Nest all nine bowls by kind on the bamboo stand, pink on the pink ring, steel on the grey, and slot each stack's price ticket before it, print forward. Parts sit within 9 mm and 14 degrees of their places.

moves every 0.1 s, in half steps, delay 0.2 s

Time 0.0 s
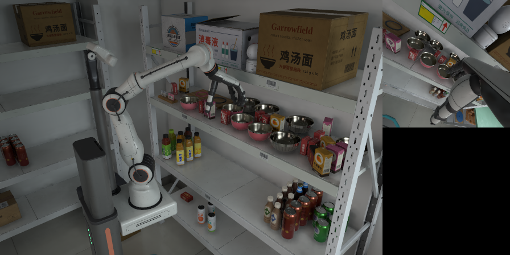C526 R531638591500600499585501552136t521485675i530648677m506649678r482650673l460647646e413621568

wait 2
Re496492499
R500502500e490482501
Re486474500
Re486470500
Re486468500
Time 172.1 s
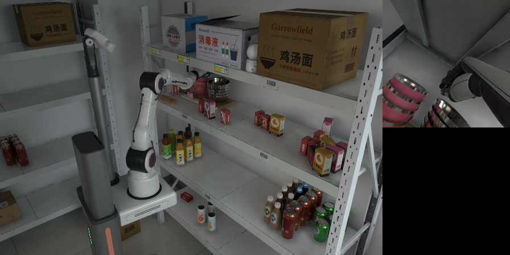C526 R528646761553553566531415543000t521560676i534573678m509575677r486557587l470557578e450615607

R514500512r499501499l500499500
R508498503m500499500l500499501
R502498497500500500500t501503500
Rr500501501
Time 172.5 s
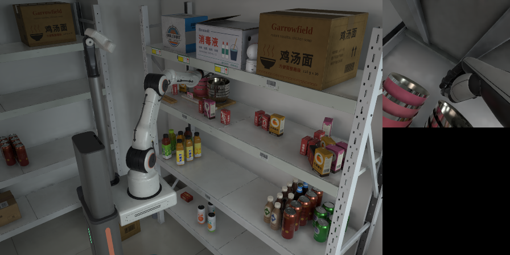C526 R532647765550555567532416545000t521560676i534573678m509575677r486558585l469557577e453617611

Rl501500501
hold
hold
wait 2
R498496496
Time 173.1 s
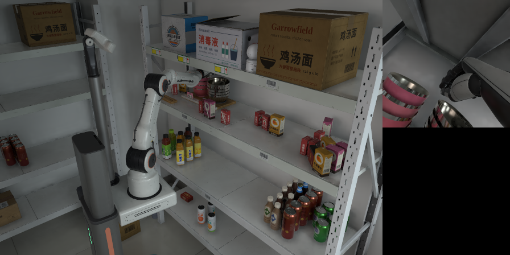C526 R532647765550555567532417545000t521560676i534574678m509575677r486559586l470557578e453617611

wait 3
R498498496
R498504496
R497508493
R497508493
R497508493
R497508493
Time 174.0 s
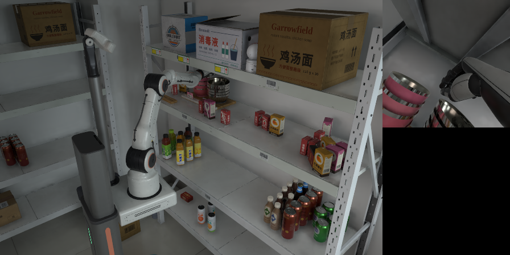C526 R531648765550555567532416545000t521560676i534574678m509575677r486559586l470557578e452617610

R499508494
R499504494
R499502494
R499500494
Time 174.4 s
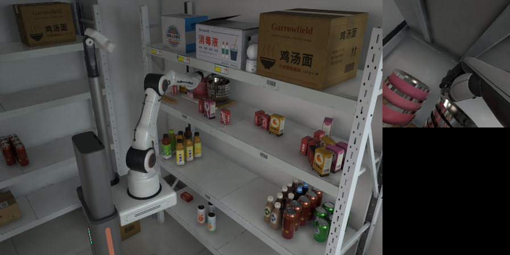C526 R531650764550555567532416545000t521560676i534574678m509575677r486559586l470557578e452617611

R501502496
hold
R499502497
R498502496t500502499
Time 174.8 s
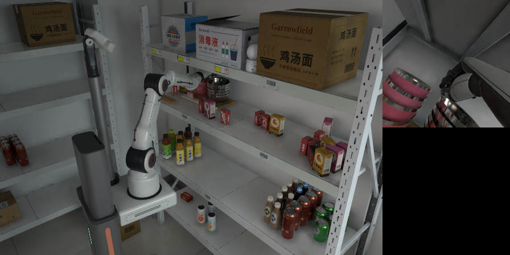C526 R531651764550555567532416545000t521560676i534574678m509575677r486559586l470557578e453617611

R498504496
R499504497
hold
R501502496t501506498i499495499m500497499
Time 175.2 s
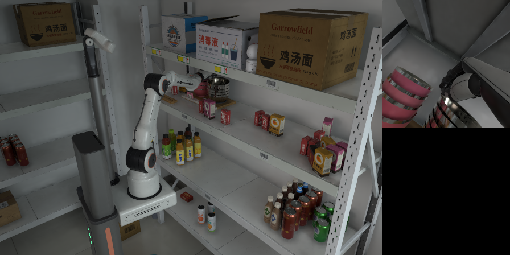C526 R531652764550555567532416545000t521561676i534574678m509575677r486559586l470557578e453617611

R501504496t501512496i498492498m499494498r500500498l500500499
R501506496t502515495i497491497m499493497r500501496l500501497
R499496497t500508497i498494498m500496498l501501497
Rt500499500i500498499m500500499r500501496l501501497
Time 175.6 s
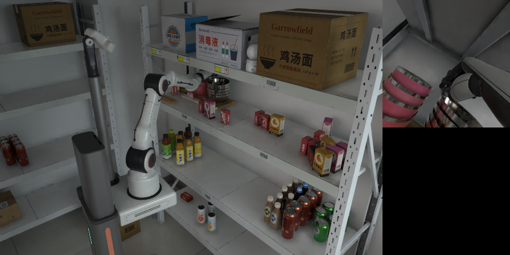C526 R531653764550555567532416545000t522563675i534574679m509574677r486559585l469557577e453617611

Rt500498500i500499499m500501500r499501498l500501498
Rr500500501l500500501
Rm500499500r500499503l500499503
Rr500499503l501499503
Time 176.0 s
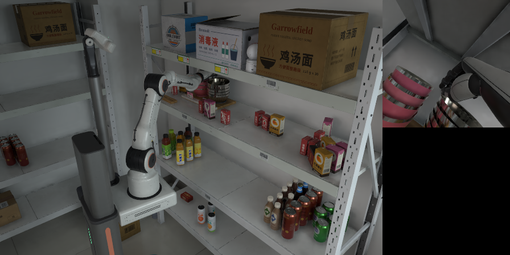C526 R531652764550555567532417545000t521561675i534574678m509575677r486560581l469559574e453617611

Rr500500502
R501500496r500500501l501500501
R501502496r500500501
Rt500502499i500497499m500498499l501499501
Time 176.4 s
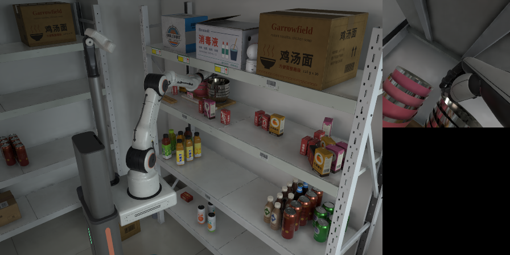C526 R531652764550555567532416545000t521561675i534574678m509575677r486559585l470558577e453617611

R501504496t500508497i499494498m500495498
Rt501513495i498492497m500493497r499501498l500501498
R499504497t500506497i498495498m500496498r499501496l500501497
R499504497t499498500i499499500m499500500l500501497
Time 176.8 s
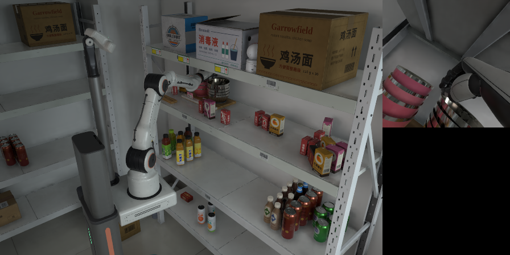C526 R531653764550555567532416545000t522563675i535574678m509574677r486559585l470557577e453617611

R499504497i500499500m499500500r500501497l500501498
R501506496t499498501i500499500r500500501l501500500
R501508496l501499502
R499496497500500500500t499502499i499496498m500497498r500499503l501499503
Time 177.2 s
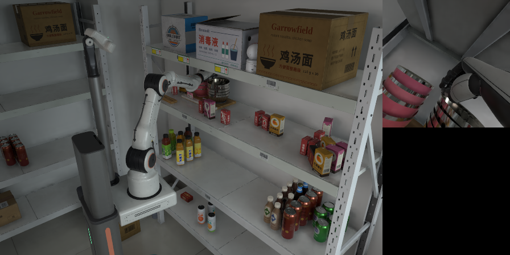C526 R531653764550555567532416545000t522563674i535575679m508575677r486560582l469559574e453617611

Rt500508496i498493497m500494497r500500501l500500501
Rt500512495i498492497m500493497r500501498l500501498
Rr500501497l500501497
Rt501511496i498494498r500501497l500501497
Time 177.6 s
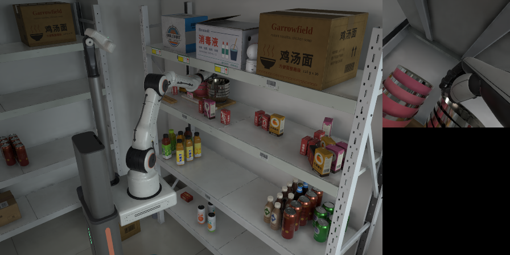C526 R531653764550555567532416545000t521563674i535573678m508574677r486560584l469558576e453617611

Rr500501497
R501492496t500506498i499497499m499497499r500501497l500501497
R501480496t500498500i500501500m500501500r500501497l500501497
R497466493t500496501m500502501r500501500l501500500
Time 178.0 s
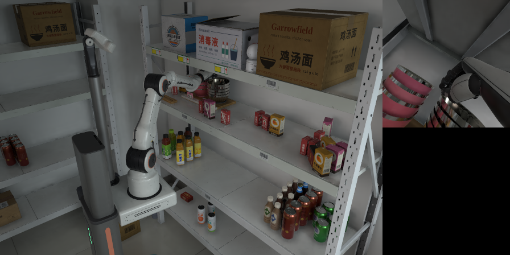C526 R531653764550555567532416545000t521563674i535573678m508574677r486561580l468559572e453617611

R489464491501502498500t500497500r500499503l501499503
R480472487504504498500r500498505l501498505
R469486482501508498500t500503499i500498500m500499499r500498505l501498505
R458496472500512500500t501510497i499495498m500495497r500499502l501499503
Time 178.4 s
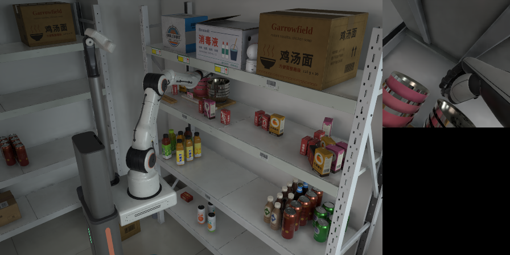C526 R529647763551554567532416543000t521559674i535574678m508575678r486560582l469558574e451616609

R448500463496514502500t502515495i498492497m500493496r500501499l501501499
R441504456494516506500t501510497i498495498m500495498r500501496l501501497
R438508452491516506500t500501500i499499500m500499500
R441514451490516508500t500498501i499500501m500501501r499501497l500501498
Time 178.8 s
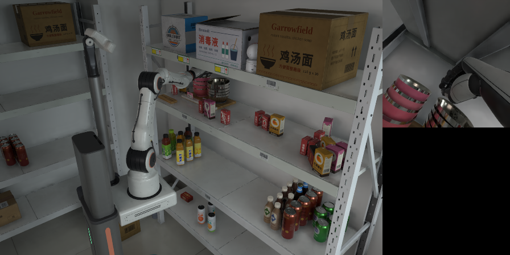C526 R519647756557555561537417541000t521563674i535573678m509574677r486560582l470558575e445612603

R451514455489514509500r499500501l500500501
R461512462489512509500r500499503l500499502
R471508471493510507500i500499499r500499504l501499503
R480506480494508506500m500499500l501499503
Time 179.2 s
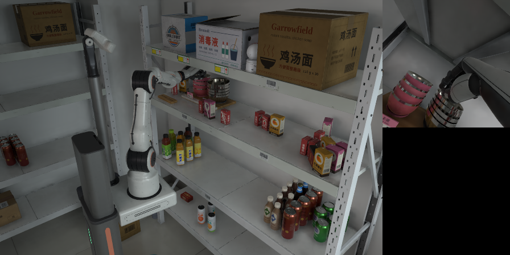C526 R508650746559562552546421542000t521560675i534574679m509575678r486560582l469558575e439609596

R491502489r500500502
hold
Rm500499499
hold
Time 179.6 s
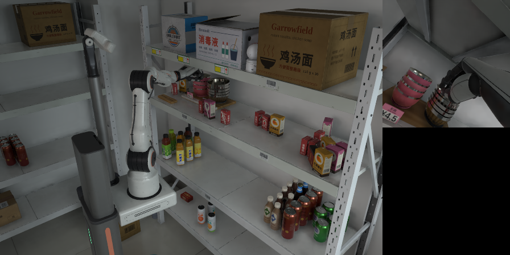C526 R506651744559564548549423542000t521560675i535574678m509575678r486559585l469557577e438608595

Rt501501500
Ri499498499
Rt500498501i499501500m500501500r500499501l501500501
Rt500489502i501509501m500509501r500498504l500500502
Rt500480501i501516501m500517501r500498507l500499502
Rt500481501i500518500m500517500r500499507l500499502
Ri499512499r500500503l500500502
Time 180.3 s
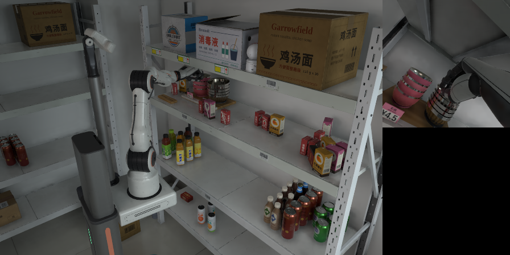C526 R506651744559565548549424542004t521554676i535579679m509580678r486558588l469557579e438608595

Rr500500502l500500502
Rl500500502
Rl501500502
Rl501500502
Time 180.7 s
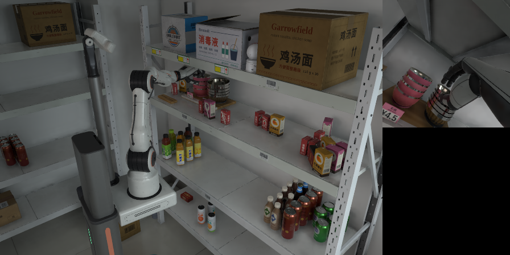C526 R506651744559565548549424542034t521539677i534594678m509594678r486557594l469556582e438608595

hold
Rl500499502
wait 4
R487498487
R475500476
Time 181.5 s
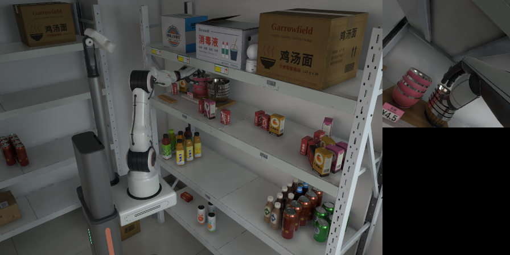C526 R506651744559565548549424542034t521538677i534594678m509594678r486557594l469555585e438608595

R460500466
R453500459
R441502451
R434504444
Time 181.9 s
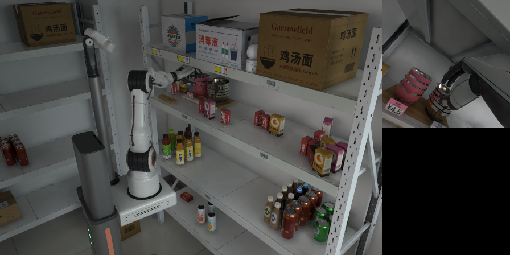C526 R498651738559564549549423542034t521538677i534594678m509594678r486557594l469555585e436606589

R429504441
R429504441
R434504444
R441504448
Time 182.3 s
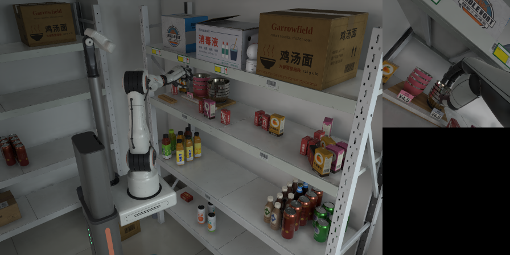C526 R483652726559564549548423541034t521538677i534594678m509594678r486557594l469555585e434604577

R449504457
R458504465
R470502473
R480502480
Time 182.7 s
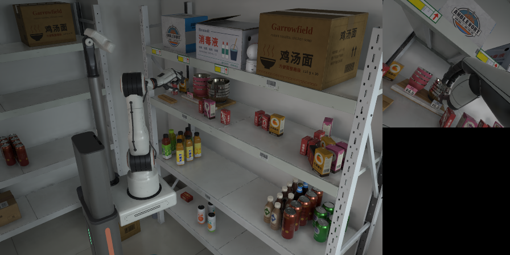C526 R471653716560564549548423541034t521538677i534594678m509594678r486557594l469555585e434604570

R491500489
hold
hold
hold
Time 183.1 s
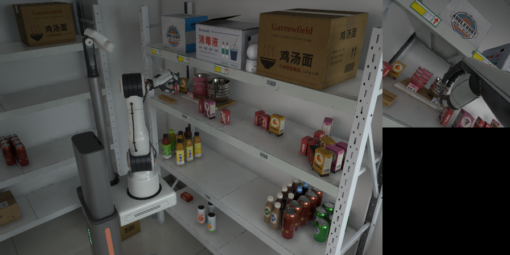C526 R469653714559564549549423542034t521538677i534594678m509594678r486557594l469555585e434604568

hold
hold
hold
hold
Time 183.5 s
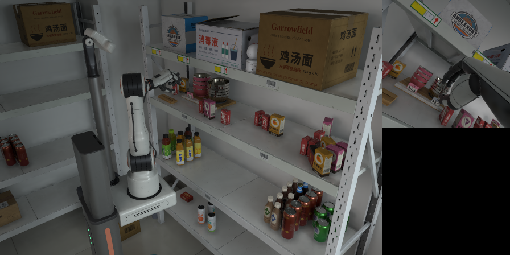C526 R469653714559564548549424542034t521538677i534594678m509594678r486557594l469555585e434604568

hold
hold
hold
hold
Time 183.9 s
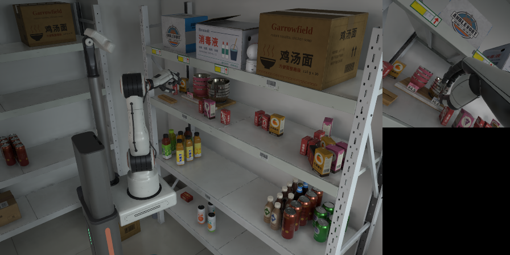C526 R469653714559564548549424542034t521538677i534594678m509594678r486557594l469555585e434604568

done
